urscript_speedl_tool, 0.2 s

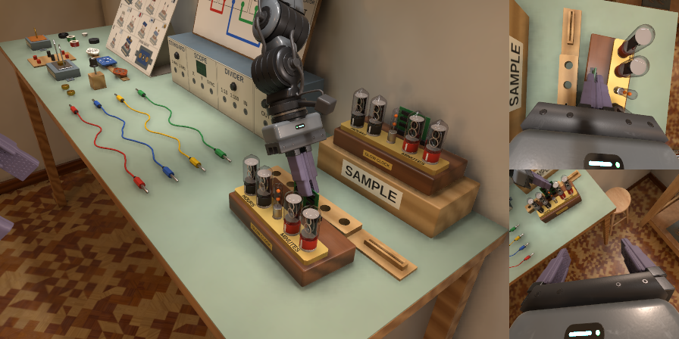R -245 249 340, 63 76 14, 19 2 -98, 94. L 92 427 602, 26 86 -44, -86 0 -52, 4. Base. Camera 1381, 0 54 84, 100 0 0

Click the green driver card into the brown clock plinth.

speedl(in_tool([0.000, 0.000, 0.000, 0.00, 0.00, 0.00]), a=5) # right
rq_move(0) # right
speedl(in_tool([0.000, 0.000, 0.000, 0.00, 0.00, 0.00]), a=5) # left
rq_move(196) # left
set_base([0.000, 0.000, 0.00])
